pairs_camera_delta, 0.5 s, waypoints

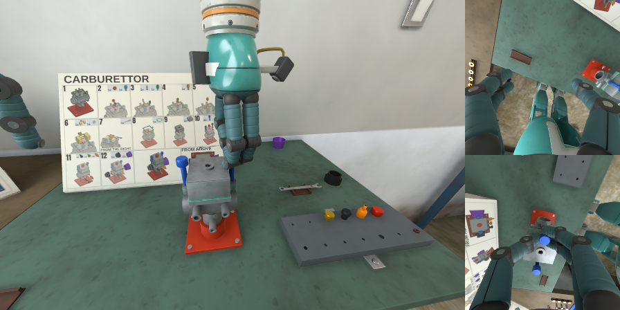R -2 0 240, 0 87 48, 38 45 -81, 3, tips 0 -11 144, 12 7 145, -12 11 146. L -275 -8 146, 1 87 48, 87 -24 42, 95, tips 0 56 146, 12 -55 147, -12 -56 147. Base. Head -9 29. Camera 284, 0 -88 -48

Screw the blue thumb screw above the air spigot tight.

R: position x=+0 y=+0 z=-3 rotation rx=+0.2 ry=+56.5 rz=+31.5 grip=-3 thumb thumb_x=+0 thumb_y=+28 thumb_z=-18 index index_x=+0 index_y=-20 index_z=-11 middle middle_x=+0 middle_y=-23 middle_z=-12 | L: position x=-1 y=+0 z=+0 thumb thumb_x=+0 thumb_y=+0 thumb_z=+0 index index_x=+0 index_y=+0 index_z=+0 middle middle_x=+0 middle_y=+0 middle_z=+0 | base forward=+0 left=+0 turn_left=+0.0 | head pan=+0.2 tilt=-0.1
